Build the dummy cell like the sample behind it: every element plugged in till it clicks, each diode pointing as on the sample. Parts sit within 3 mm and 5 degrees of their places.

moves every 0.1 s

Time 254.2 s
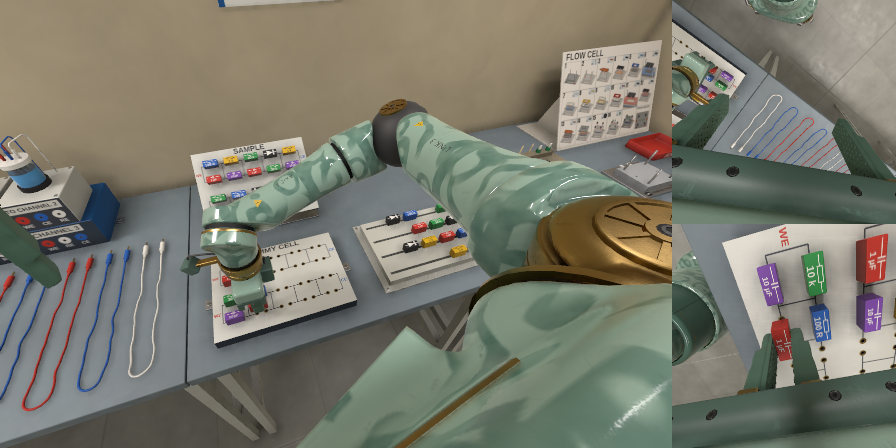C546 R461634323500600500469500595016e525554346 L435548271501600500428500431110e401488207 E456546

R501501500
R501503500
R501505500
R501506500
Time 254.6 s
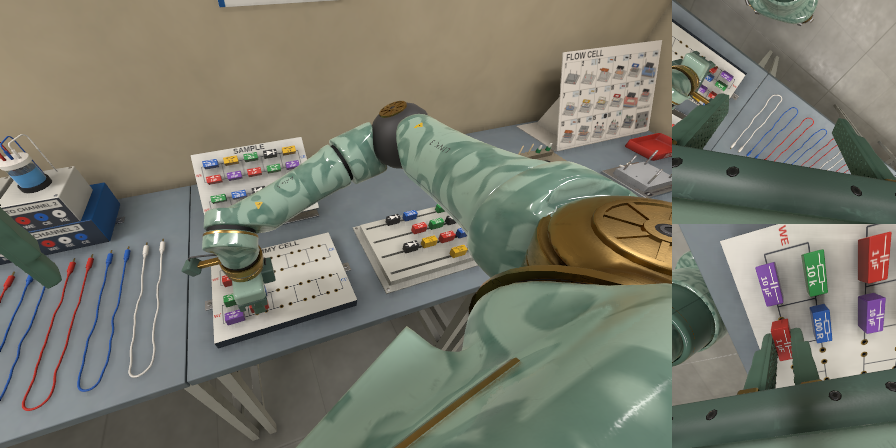C546 R461635323500600500469500595016e525555346 L435548271501600500428500431110e401488207 E456546

R500508500
R500511500
R501515500
R501517500
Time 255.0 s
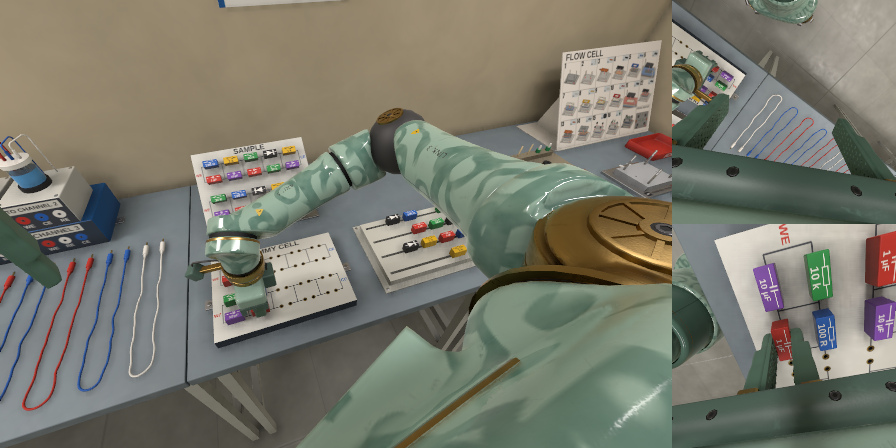C546 R461639323500600500469500595016e524557346 L435548271501600500428501431110e400488207 E456546

R501514500
hold
R501504500
R501498500
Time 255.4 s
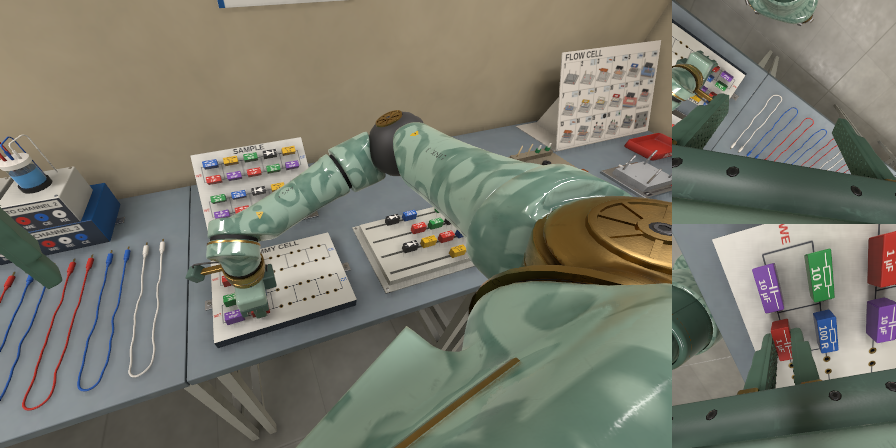C546 R461639323500600500469500595016e524557346 L435549271501600500428500431110e400488207 E456546

R501497500
hold
hold
hold
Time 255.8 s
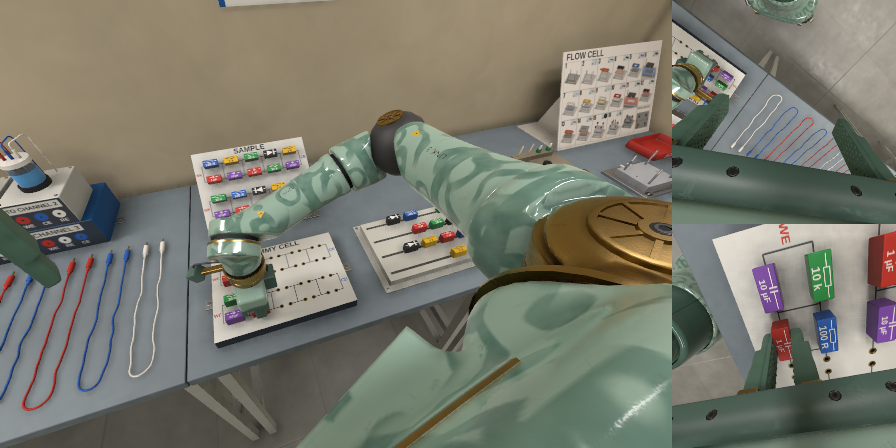C546 R461639323500600500469500595016e524557345 L435548271501600500428501431110e401488207 E456546

R501497500500500500512
hold
hold
hold
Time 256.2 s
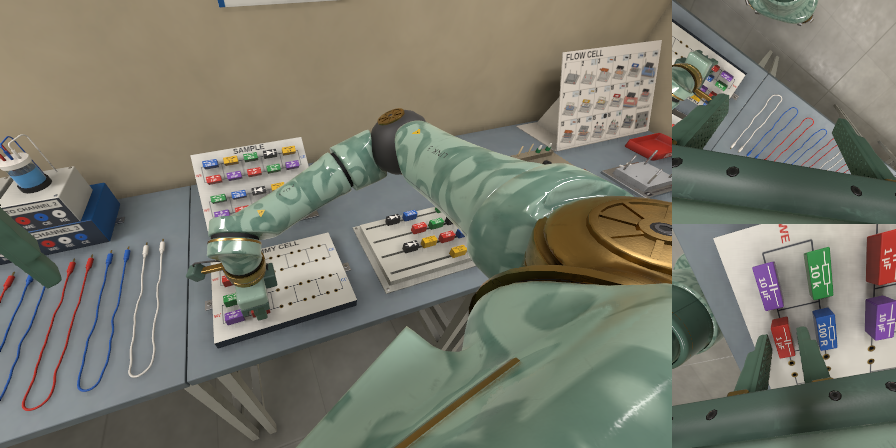C546 R461639323500600500469500595028e525557346 L435548271501600500428500431110e401488207 E456546

R500498500
R500489500
R501480501
R510481505
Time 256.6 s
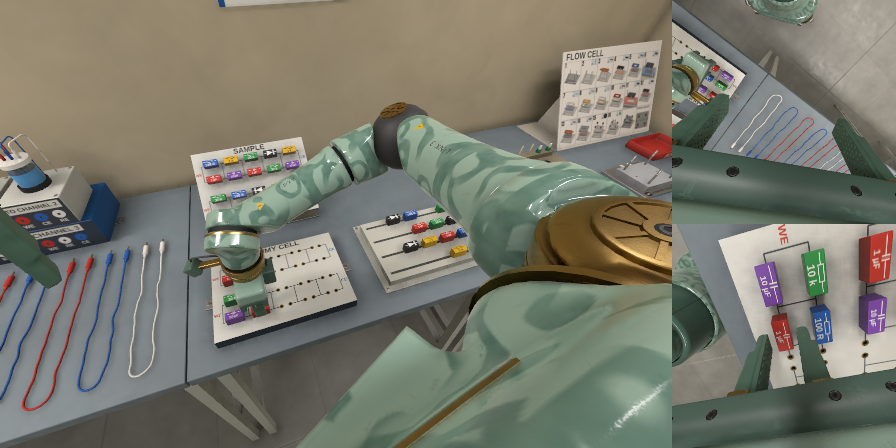C546 R461634323500600500469500595028e525554346 L435548271501600500428500431110e401488207 E456546

R520487511
R532491518
R541492524
R546495526
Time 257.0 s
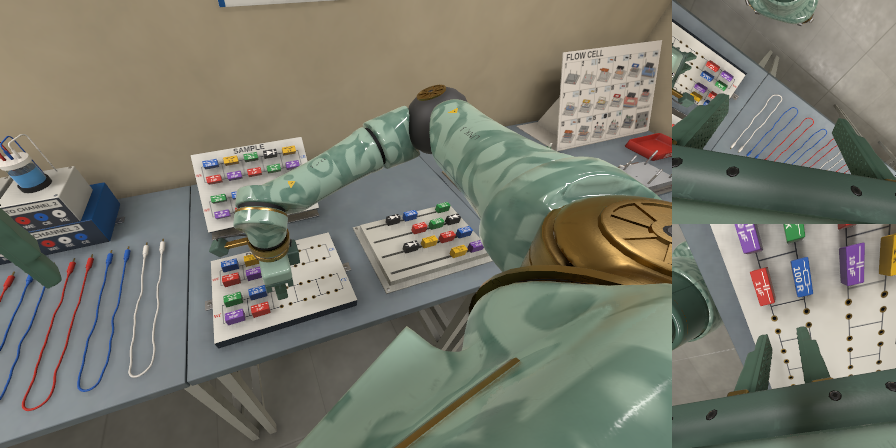C546 R474629331499600500469500595028e540550349 L435548271501600500428501431110e401488207 E456546

R546498526
R546500526
R545500526
R545500526
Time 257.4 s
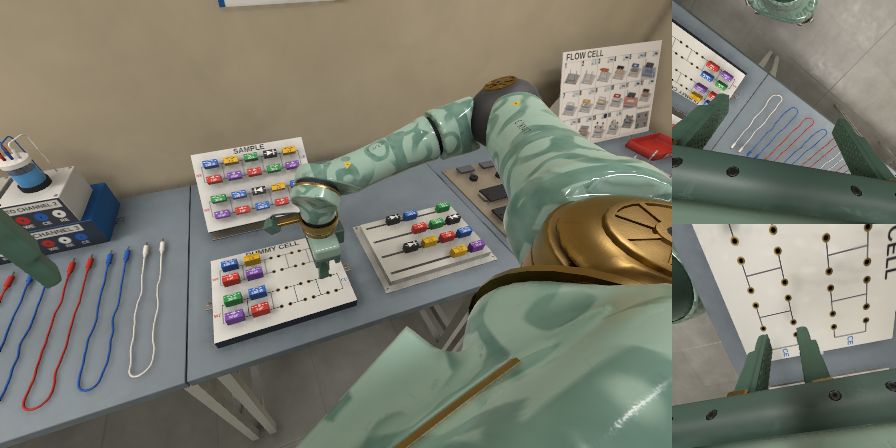C546 R495629343499600500469500595028e562547347 L435548271501600500428501431110e401488207 E456546

R545499526
R545499526
R545500526
R546500526
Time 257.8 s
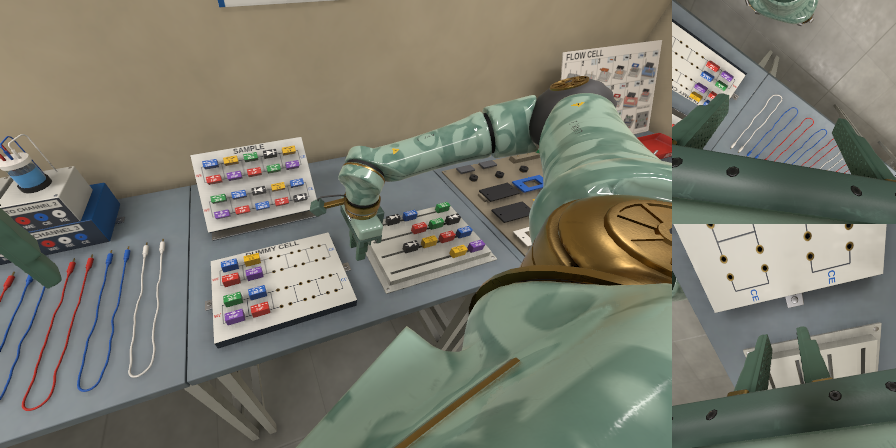C546 R515629354499600500468500595028e580545341 L435548271501600500428501431110e401488207 E456546

R546500526
R545500526
R545499527
R545499527501500499500
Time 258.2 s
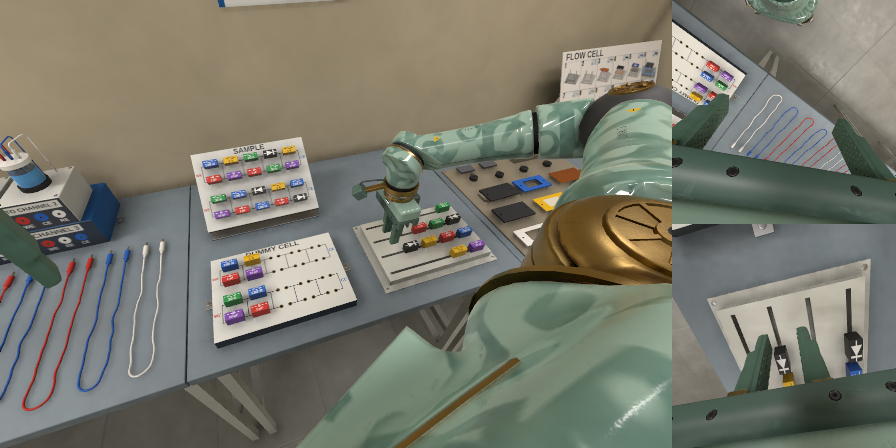C546 R535629366499600499468500595028e592543333 L435548271501600500428501431110e401488207 E456546

R545500526
R546500526
R545501526
R541506524
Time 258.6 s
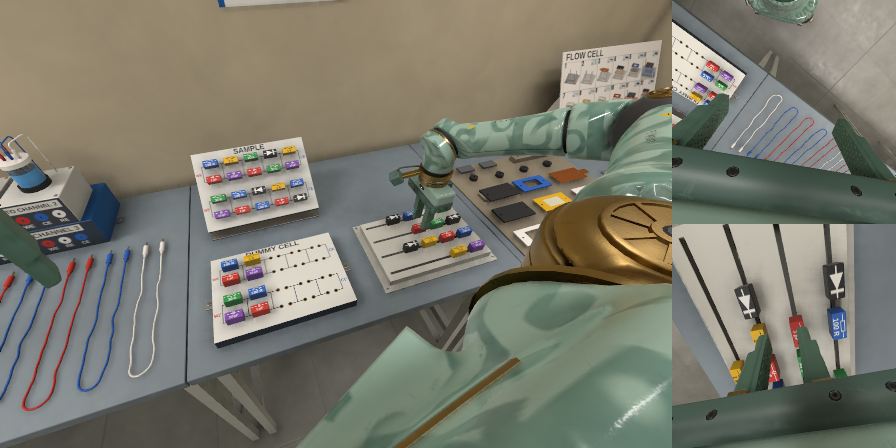C546 R555629378499600500468500595028e598543328 L435548271501600500428501431110e401488207 E456546

R536511520
R527510515
R516507509
R507504504
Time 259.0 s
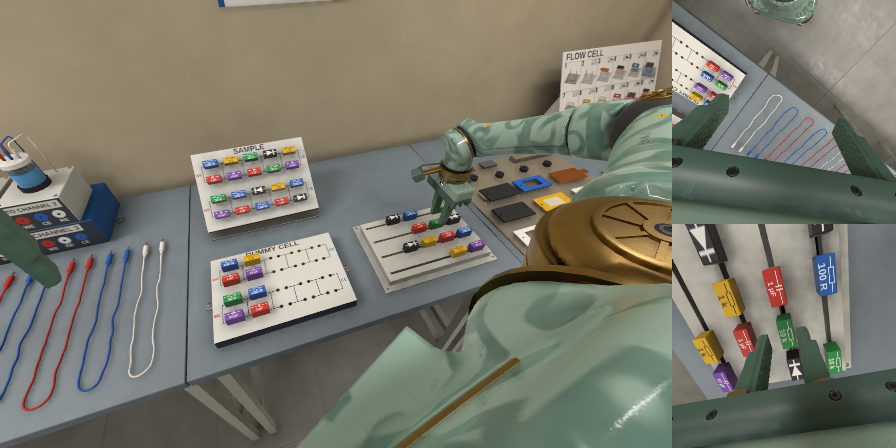C546 R567633385499600500468500595028e597543329 L435548271501600500428500431110e401488207 E456546

hold
hold
hold
hold
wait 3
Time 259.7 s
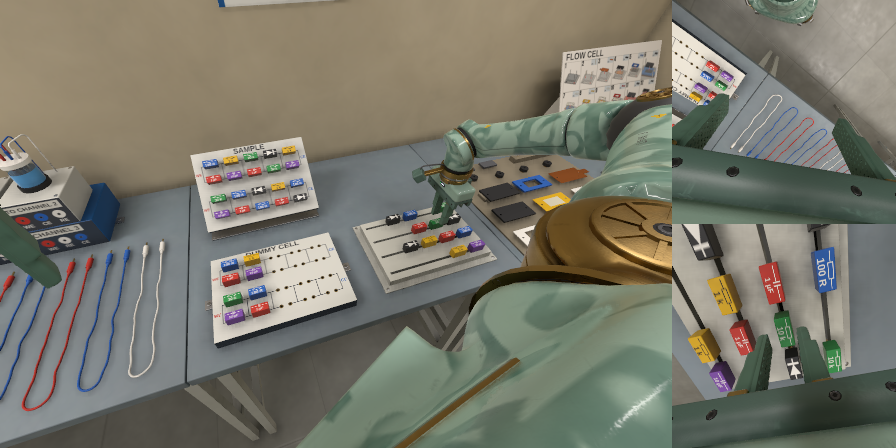C546 R567634385500600500468500595028e597543329 L435548271501600500428500431110e401488207 E456546

R499507500
R499514500
R500515500
R500513500
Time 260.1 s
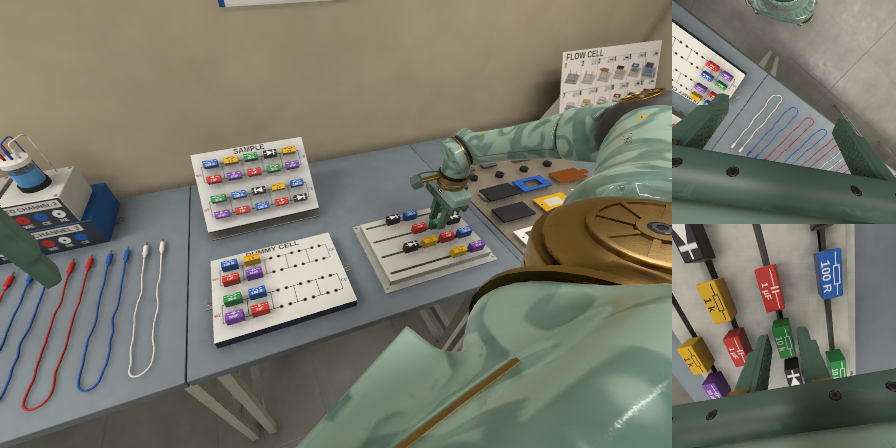C546 R567639385500600500468500595028e595544331 L435548271501600500428500431110e401488207 E456546

R501508499
R500504499
hold
hold
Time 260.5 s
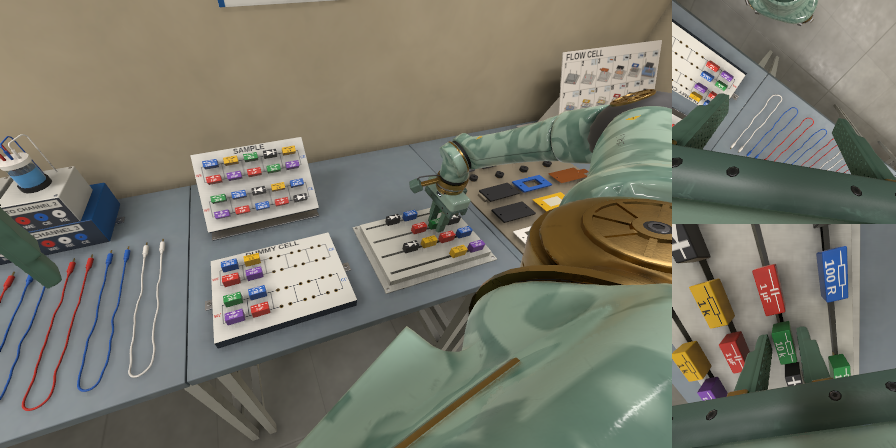C546 R567641385500600500468500595028e594545332 L435548271501600500428500431110e401488207 E456546

R500499500500500499472
hold
hold
hold
R500498499
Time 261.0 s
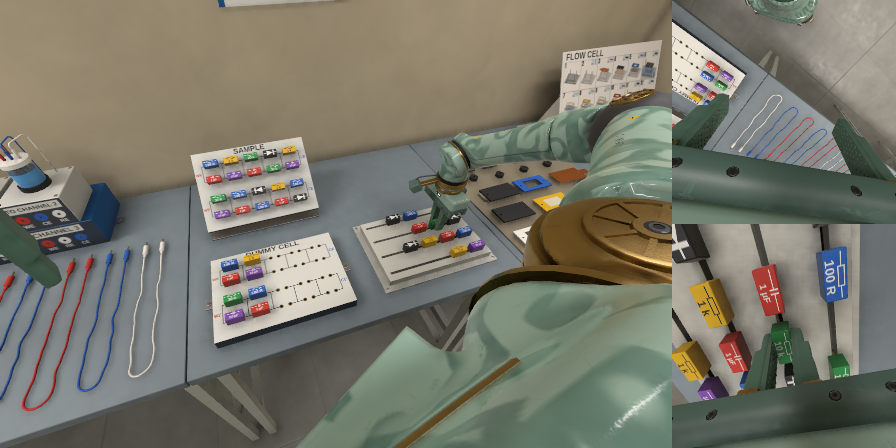C546 R567641385500600500468500595016e594545332 L435548271501600500428500431110e401488207 E456546

R500491499
R500482500
R500475500
R499472499
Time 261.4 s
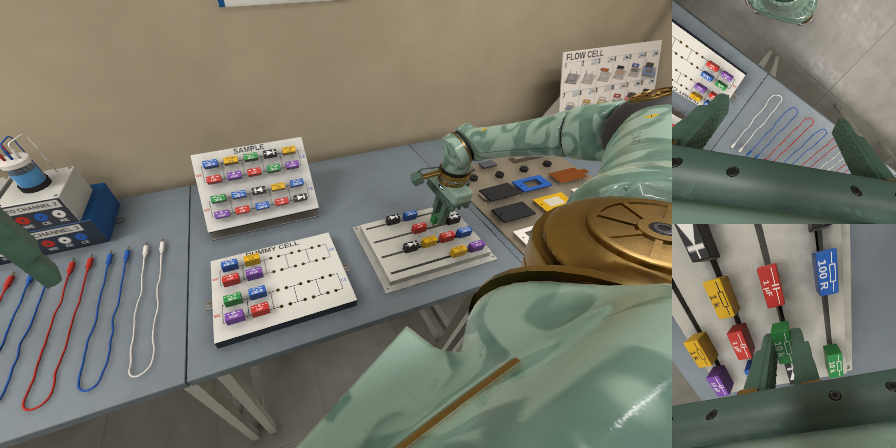C546 R567634385500600500468500595016e597543329 L435548271501600500428500431110e401488207 E456546

R492480498
R483491496
R469496493
R458496490500500501500
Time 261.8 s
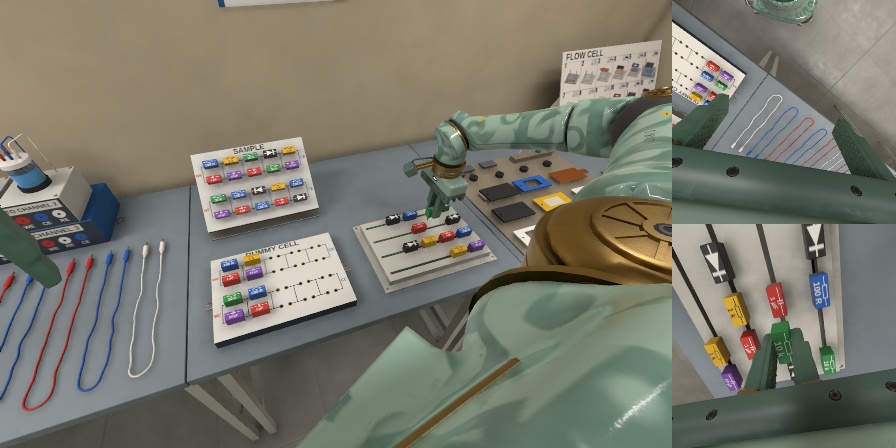C546 R559628383500600500468500595016e597543329 L435548271501600500428500431110e400488207 E456546

R452497487
R450499486e482501516
R449500487e477499518
R449499488e473499519
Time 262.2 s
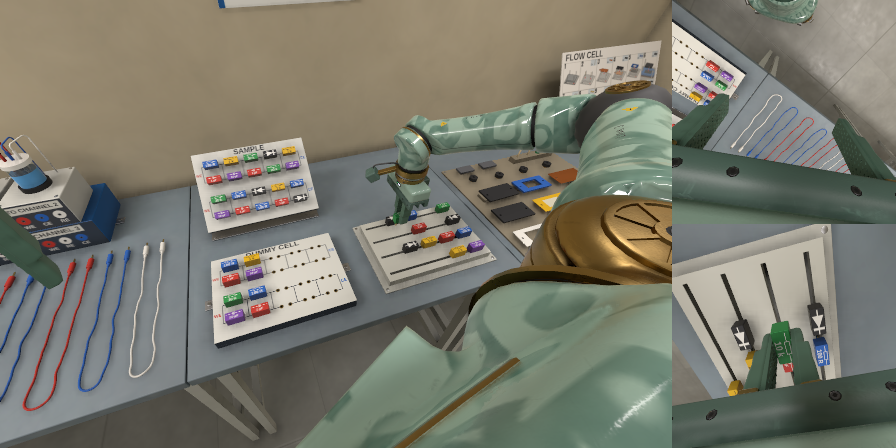C546 R538628378500600500469500595016e589544336 L435549271500600500428500431110e400488207 E456546

R450500487
R450500487
R450499486
R450499487
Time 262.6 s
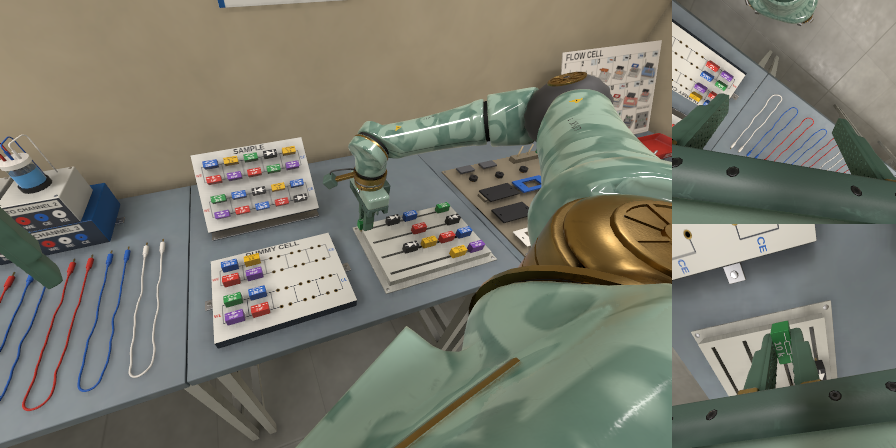C546 R515628372500600500469500595016e575544343 L435549271501600500428500431110e401488207 E456546

R450500487
R450500487
R450499487
R450500487
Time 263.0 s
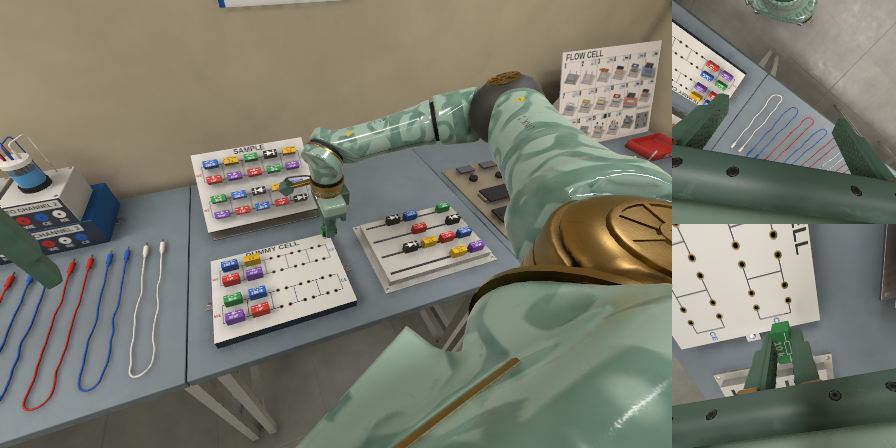C546 R493628366501600500469500595016e557546348 L435549271501600500428500431110e401488207 E456546

R450500488
R451501488e454502502
R454507488
R460512490
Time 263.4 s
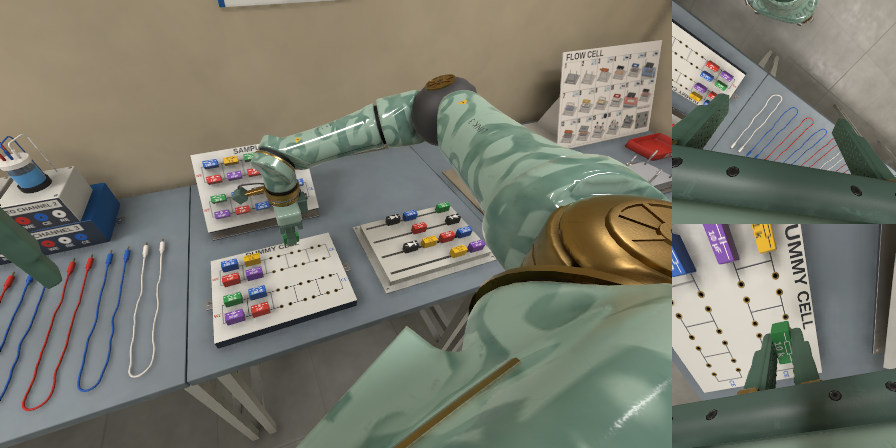C546 R471629361501600500469500595016e537548349 L435549271501600500428500431110e401488207 E456546

R472512492
R483509495
R493505498
hold
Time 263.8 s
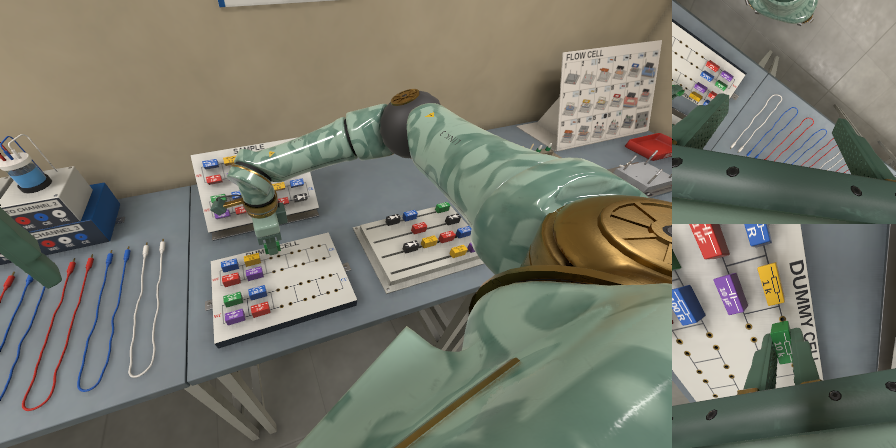C546 R462633359500600500469500595016e528551348 L435548271501600500428500431110e401488207 E456546

hold
hold
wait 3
R501499500
hold
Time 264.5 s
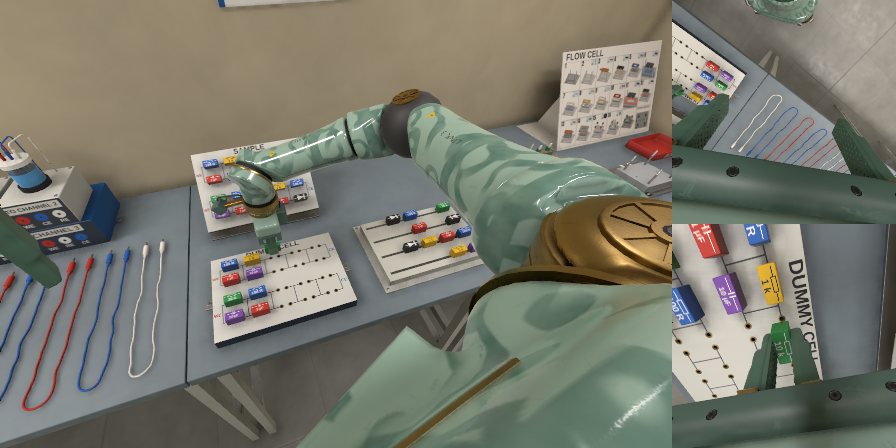C546 R463633359500600500469500595016e529551348 L435549271501600500428500431110e401488207 E456546

hold
hold
R500503500
R500507500
R500508500
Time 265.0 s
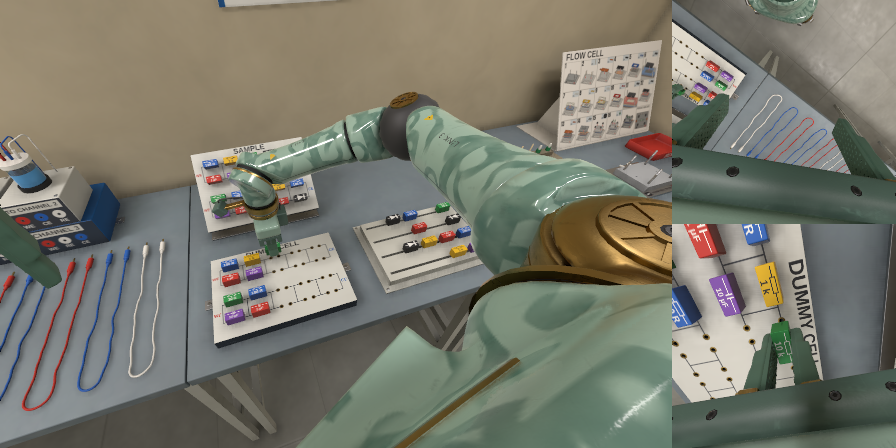C546 R463635359500600500469500595016e528552347 L435549271501600500428500431110e401488207 E456546

R500507500
R500508499
R500511499
R500515500
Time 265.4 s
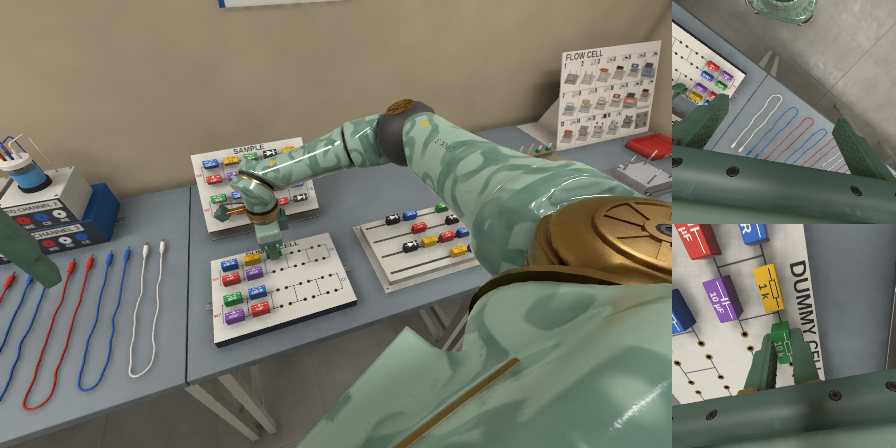C546 R462639359500600500469500595016e527554347 L435548271501600500428501431110e400488207 E456546

R501517500
R501515500
R501510500
R501504500
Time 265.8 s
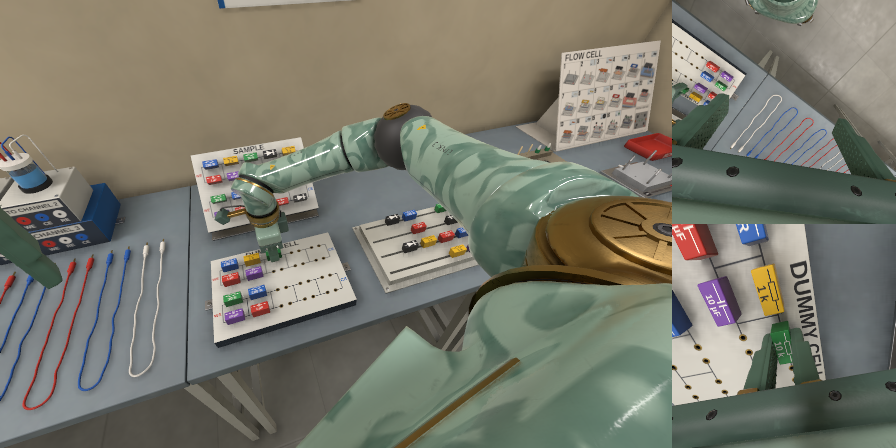C546 R462640359500600500469500595016e526555347 L435549271501600500428501431110e400488207 E456546

R501498500
R501497500
hold
hold
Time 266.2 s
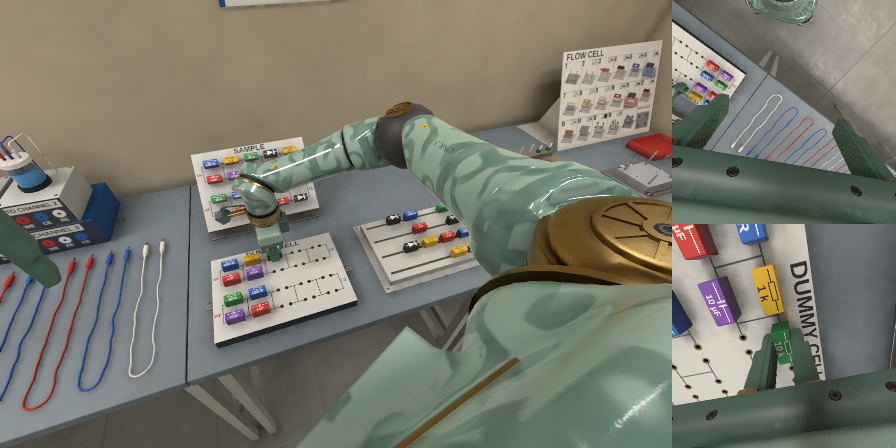C546 R463640359500600500469500595016e527555347 L435548271501600500428501431110e401488207 E456546

hold
R500497500500500500512
hold
hold
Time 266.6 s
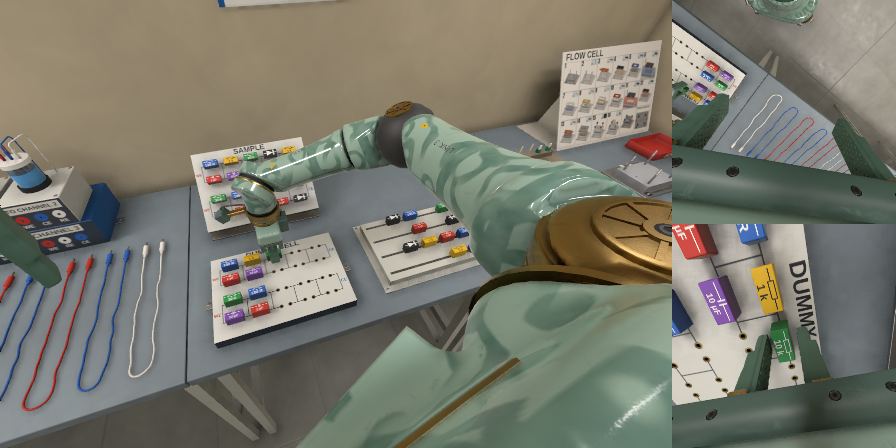C546 R462640359500600500469500595028e527555347 L435548271501600500428500431110e401488207 E456546

hold
R500497500
R500489500
R502480500
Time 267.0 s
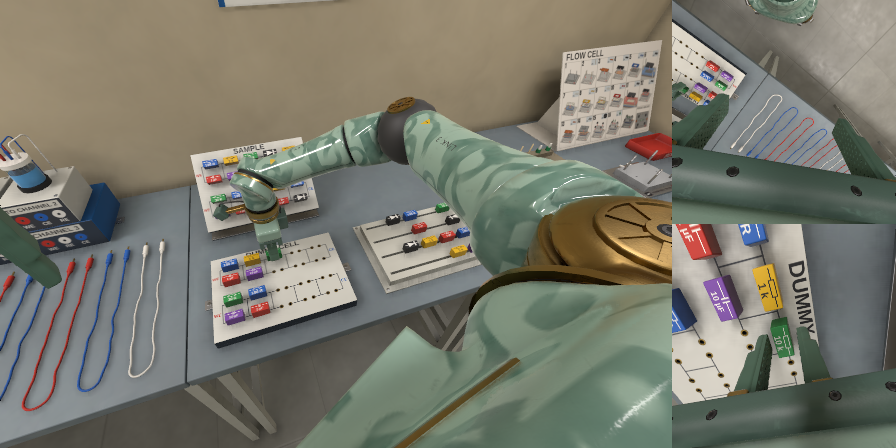C546 R462636359500600500468500595028e528553347 L435549271501600500428500431110e401488207 E456546

R511481502
R522485505
R535488508
R545490510
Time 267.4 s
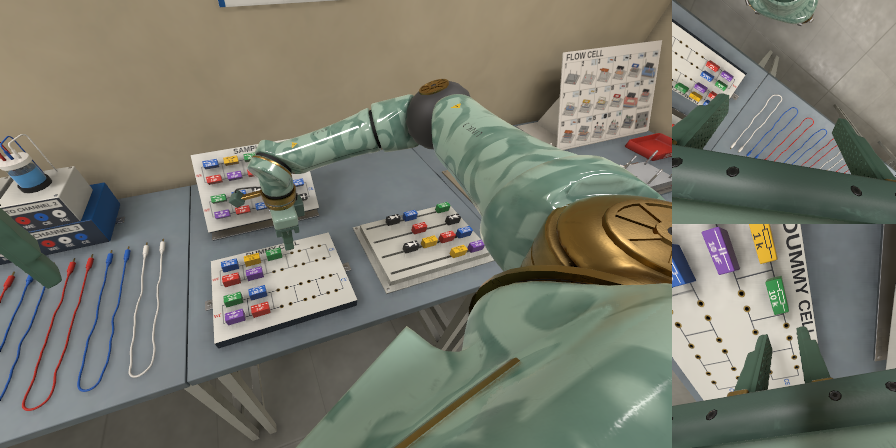C546 R474630362500600500469500595028e538548349 L435549271501600500428501431110e401488207 E456546

R549494510
R549497511
R549499511
R549500511
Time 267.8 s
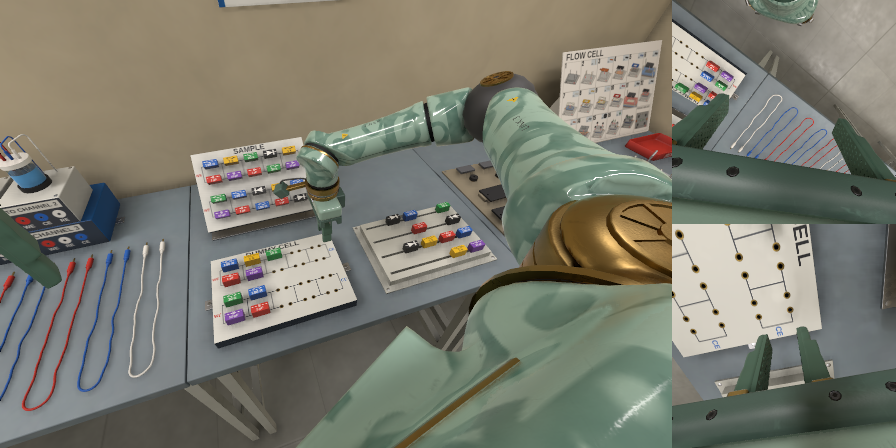C546 R496629367500600500469500595028e558546348 L435549271501600500428501431110e401488207 E456546

R549500511
R548500511
R548499511
R549499512
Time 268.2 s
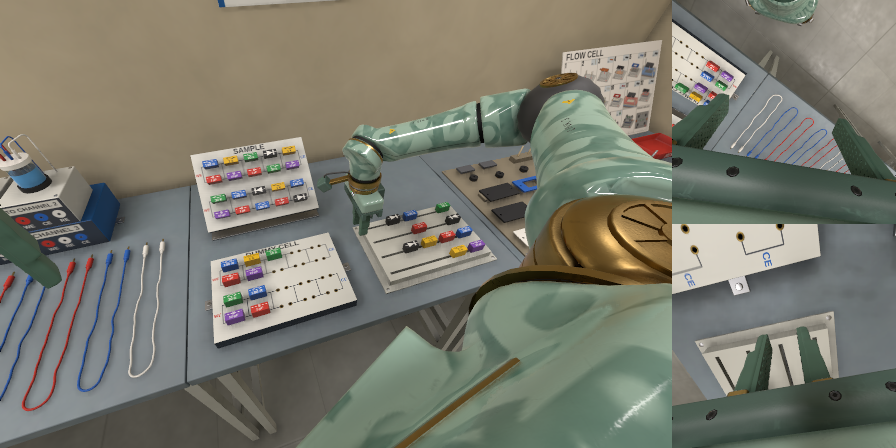C546 R517629372500600500468500595028e575544343 L435548271501600500428501431110e401488207 E456546

R549500512
R549500511
R549500511
R548501511
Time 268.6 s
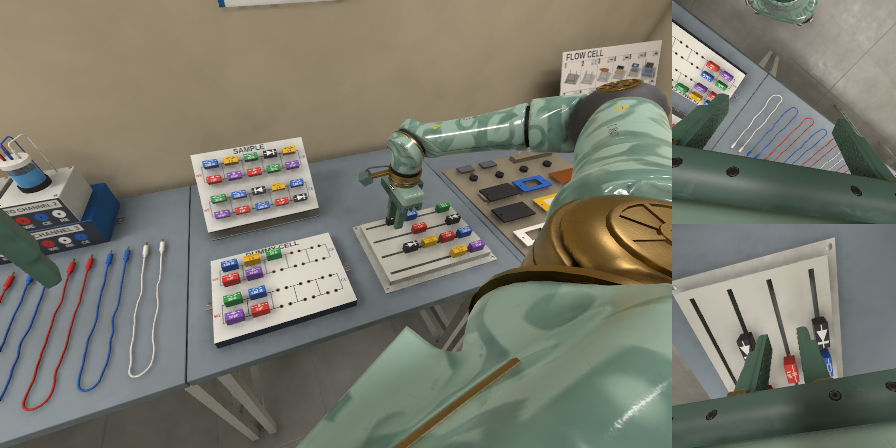C546 R539629377500600500468500595028e588544336 L435548271501600500428501431110e401488207 E456546

R544506510
R539510509
R528510507
R517507504
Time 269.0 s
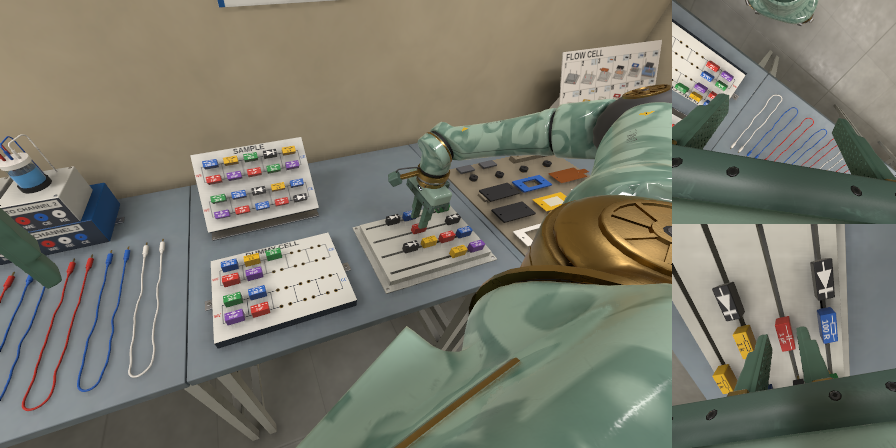C546 R554633381500600500468500595028e594544331 L435548271501600500428500431110e400488207 E456546

R508503502
R502501500
hold
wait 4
R499499499
